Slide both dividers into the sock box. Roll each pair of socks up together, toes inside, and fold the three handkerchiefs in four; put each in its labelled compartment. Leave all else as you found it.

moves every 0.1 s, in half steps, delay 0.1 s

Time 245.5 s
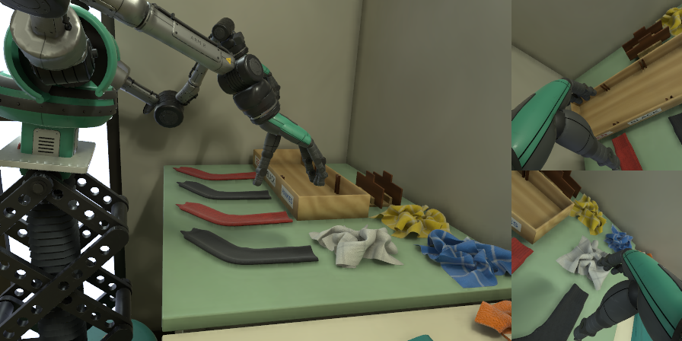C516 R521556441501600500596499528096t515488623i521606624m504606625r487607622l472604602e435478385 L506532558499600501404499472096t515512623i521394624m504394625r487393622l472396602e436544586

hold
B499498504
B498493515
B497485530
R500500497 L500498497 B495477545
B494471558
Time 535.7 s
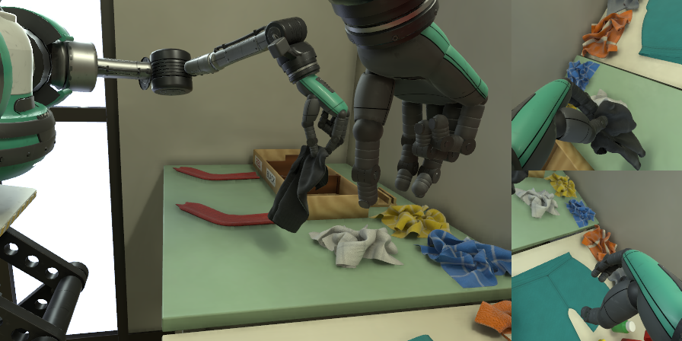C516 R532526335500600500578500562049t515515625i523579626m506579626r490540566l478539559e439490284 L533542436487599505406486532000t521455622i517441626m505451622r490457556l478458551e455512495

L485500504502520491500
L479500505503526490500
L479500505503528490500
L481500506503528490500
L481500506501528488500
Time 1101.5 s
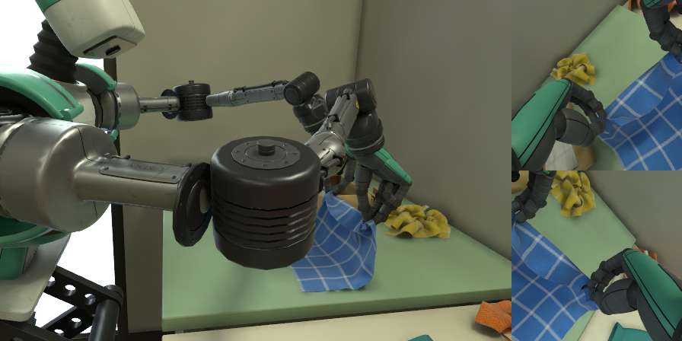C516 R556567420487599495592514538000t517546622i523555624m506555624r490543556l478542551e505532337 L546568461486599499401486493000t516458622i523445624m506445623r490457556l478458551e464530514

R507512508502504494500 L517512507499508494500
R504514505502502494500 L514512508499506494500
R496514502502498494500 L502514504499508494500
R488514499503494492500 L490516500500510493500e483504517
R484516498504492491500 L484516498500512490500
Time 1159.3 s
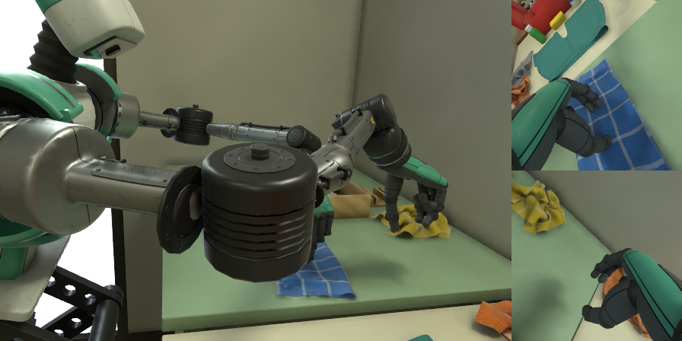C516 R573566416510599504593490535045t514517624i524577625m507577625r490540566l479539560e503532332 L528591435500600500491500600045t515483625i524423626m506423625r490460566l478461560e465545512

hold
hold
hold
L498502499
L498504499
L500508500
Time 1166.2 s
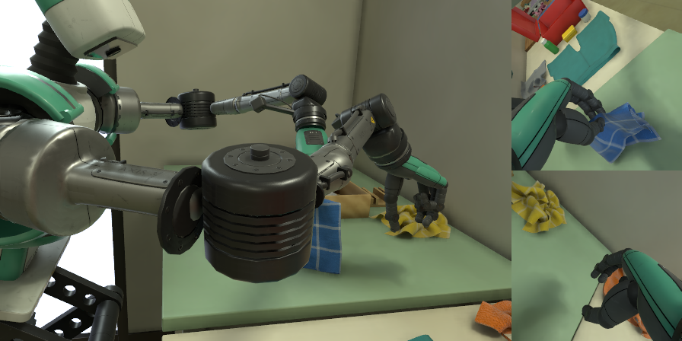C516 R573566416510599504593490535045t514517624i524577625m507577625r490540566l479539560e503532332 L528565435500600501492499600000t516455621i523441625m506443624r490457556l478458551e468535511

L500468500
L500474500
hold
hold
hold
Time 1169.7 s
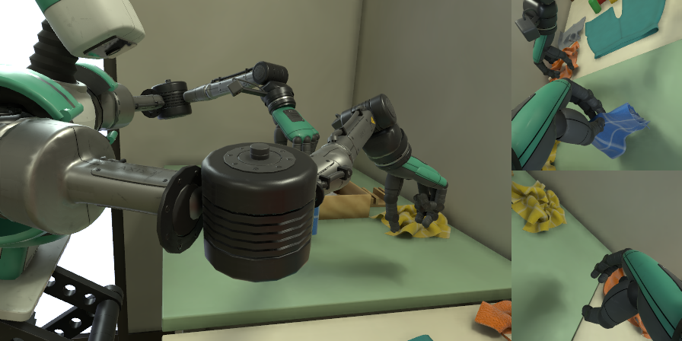C516 R573566416510599504593490535045t515517624i524577625m507577625r490540566l479539560e503532332 L522559456500600500442500581000t516455621i523441625m506443624r490457556l478458551e449531527

L486498547500464500500
L486498547500466500500
L487498548500466500500
L489498549500466500500
L490498550500466500500
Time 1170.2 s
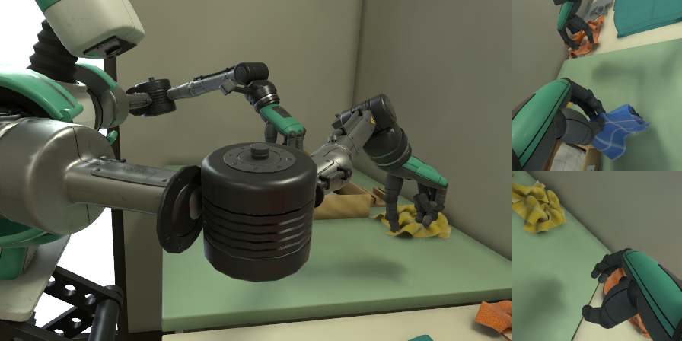C516 R573566416510599504593490535045t514517624i524577625m507577625r490540566l479539560e503532332 L519558468500600500420500560000t516455621i523441625m506443624r490457556l478458551e437530532

L490498550502466501500
L492498551502466501500
L492498551500466500500
L491500553500466500500
L489500552500466500500
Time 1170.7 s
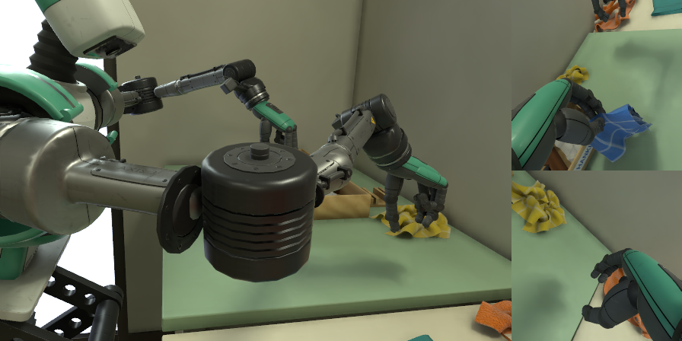C516 R573566416510599504593490535045t514517624i524577625m507577625r490540566l479539560e503532332 L517558480500600500406500534000t516455621i523441625m506443624r490457556l478458551e427530535

L489500552500466500500
L492498551500464500500
L492498551502464501500
L492498551502466501500
L492500551500466500500
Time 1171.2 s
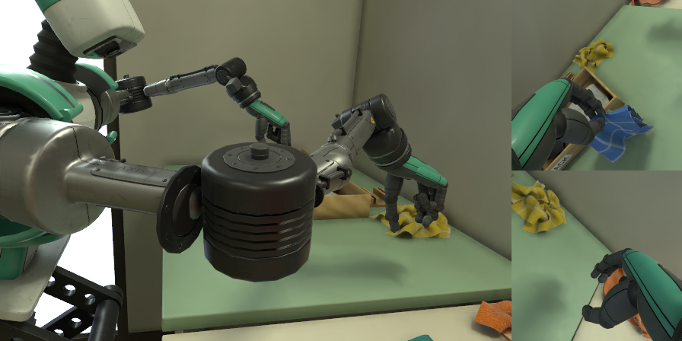C516 R573566416510599504593490535045t514517624i524577625m507577625r490540566l479539560e503532332 L514558493500600500400500504000t516455621i523441625m506443624r490457556l478458551e419529537

L491500553500466500500
L492500548500468500500
L493498532502480501500
hold
L500500500500498500500
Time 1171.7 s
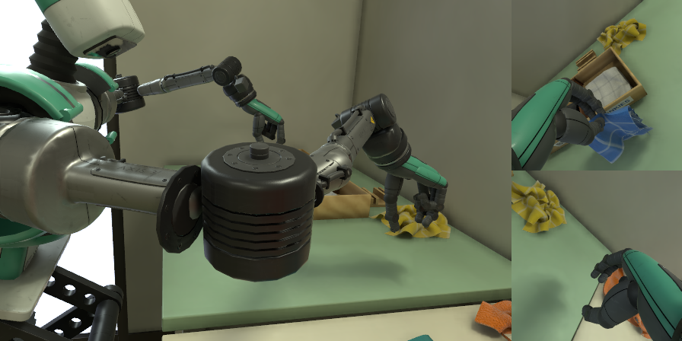C516 R573566416510599504593490535045t514517624i524577625m507577625r490540566l479539560e503532332 L512558504500600500402500480000t516455621i523441625m506443624r490457556l478458551e414529537

L500500497
hold
hold
hold
hold
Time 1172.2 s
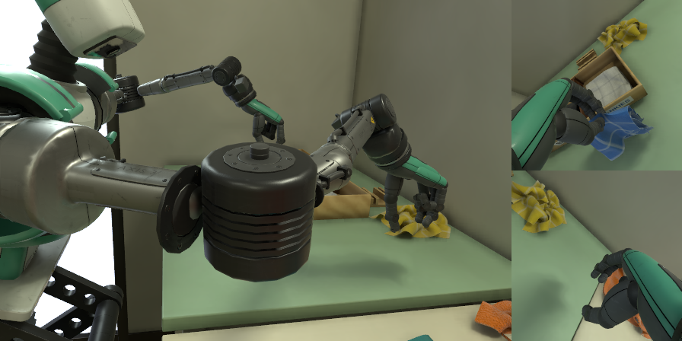C516 R573566416510599504593490535045t514517624i524577625m507577625r490540566l479539560e503532332 L512558504500600499402500479000t516455621i523441625m506443624r490457556l478458551e414529537

hold
hold
hold
hold
hold
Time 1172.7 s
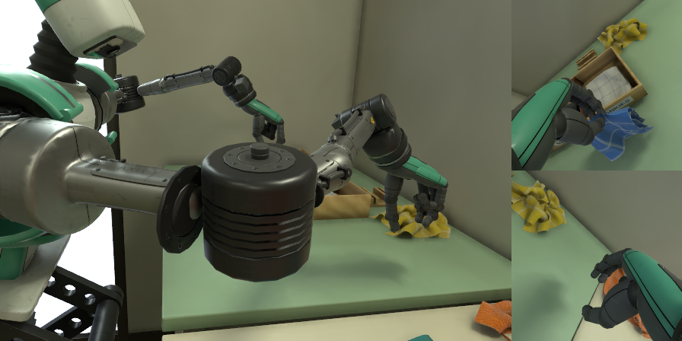C516 R573566416510599504593490535045t514517624i524577625m507577625r490540566l479539560e503532332 L512558504500600499402500480000t516455621i523441625m506443624r490457556l478458551e414529537

hold
hold
hold
hold
L510504503
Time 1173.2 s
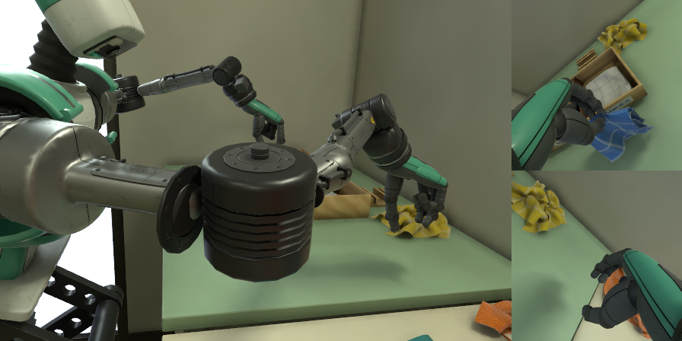C516 R573566416510599504593490535045t515517624i524577625m507577625r490540566l479539560e503532332 L512558504500600499402500480000t516455621i523441625m506443624r490457556l478458551e414529537

L522510504500500503500
L526512505e526496499
L526512505500500503500
L525510506
L526512505500500503500
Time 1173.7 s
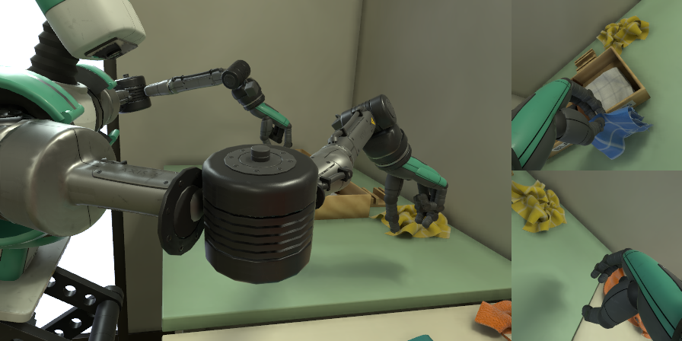C516 R573566416510599504593490535045t514517624i524577625m507577625r490540566l479539560e504533332 L518561505498600499402498480000t516455621i523441625m506443624r490457556l478458551e419529537

L526512505
L526510505500500503500
L525512506
L525512506499500502500
L525512506499500502500
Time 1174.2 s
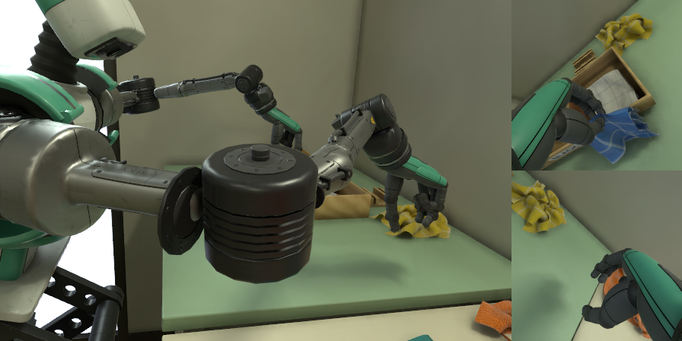C516 R573566416510599504593490535045t514517624i524577625m507577625r490540566l479539560e504532332 L524564506496600499402495480000t516455621i523441625m506443624r490457556l478458551e425529536

L526510505500500503500
L526510505
L525512503500500503500
L524512505
L522514504500500503500
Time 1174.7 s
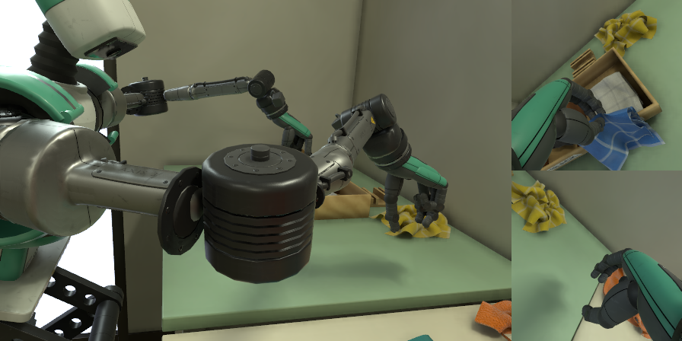C516 R573566416510599504593490535045t514517624i524577625m507577625r490540566l479539560e504532332 L531567508493600499402493480000t516455621i523441625m506443624r490457556l478458551e431530534

L519514504500500503500
L518514503499500504500
L519514504
L520514503499500502500
L519514504500500503500
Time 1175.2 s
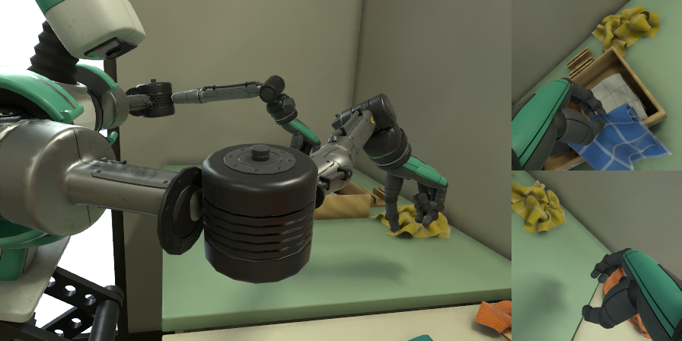C516 R573566416510599504593490535045t514517624i524577625m507577625r490540566l479539560e504532332 L536571509490599498403490480000t516455621i523441625m506443624r490457556l478458551e437531533

L519512504499500504500
L519514504
L520514503500500503500
L519514504500500503500
L519512504
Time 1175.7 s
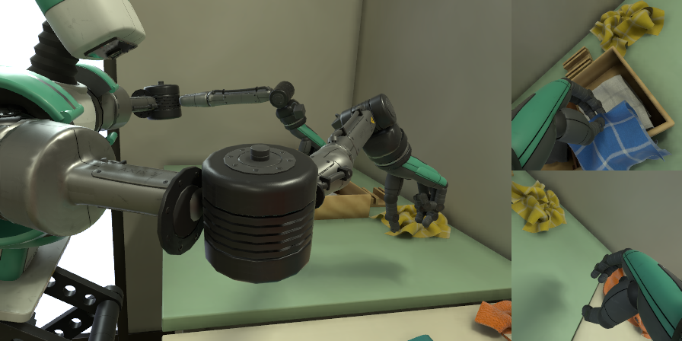C516 R573566416510599504593490535045t514517624i524577625m507577625r490540566l479539560e504532332 L541574510487599498403487480000t516455621i523441625m506443624r490457556l478458551e442532530

L516512505499500502500
L518512503499500502500
L518512503499500502500
L519512504500500503500
L518512503
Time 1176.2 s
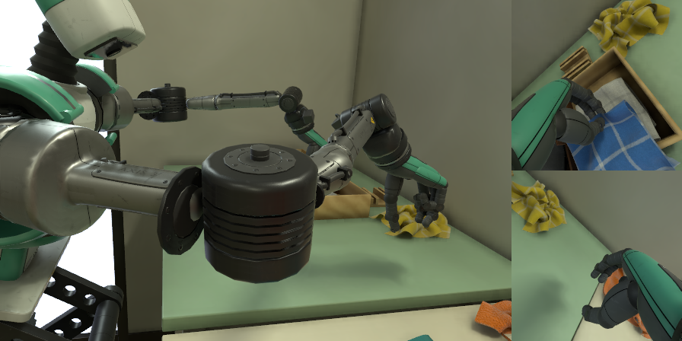C516 R573566416510599504593490535045t514517624i524577625m507577625r490540566l479539560e504532332 L545578511485599497403484480000t516455621i523441625m506443624r490457556l478458551e446534528

L518510503500500503500e518496489
L512506501
L504500501
hold
hold
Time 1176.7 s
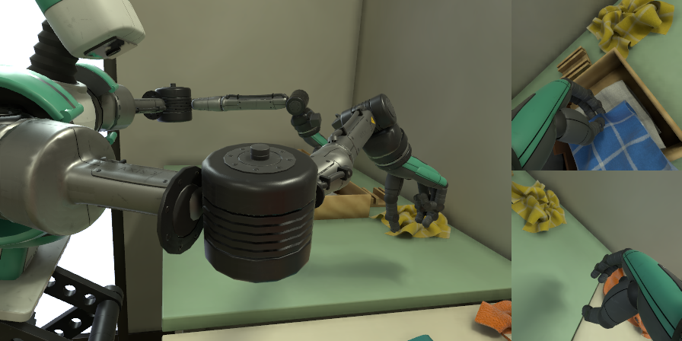C516 R573566416510599504593490535045t514517624i524577625m507577625r490540566l479539560e503532332 L548580511483598497403483480000t516455621i523441625m506443624r490457556l478458551e450533526

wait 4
L503500500
L506502499
L508504499500500497500
L511504498
L511504498
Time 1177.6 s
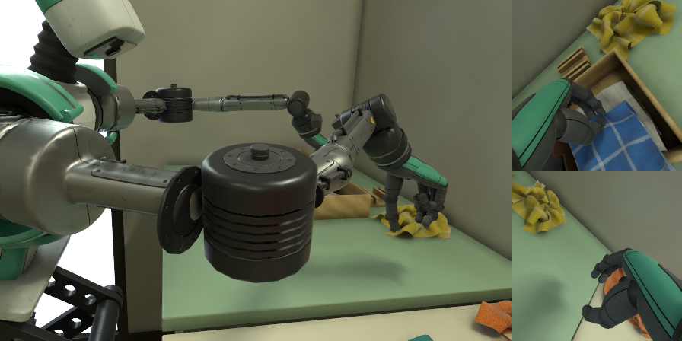C516 R573566416510599504593490535045t514517624i524577625m507577625r490540566l479539560e503532332 L549580511483599497403483480000t516455621i523441625m506443624r490457556l478458551e451534526

L511504498
L511506498500500497500
L510504497
L508504499500498497500
L510504500
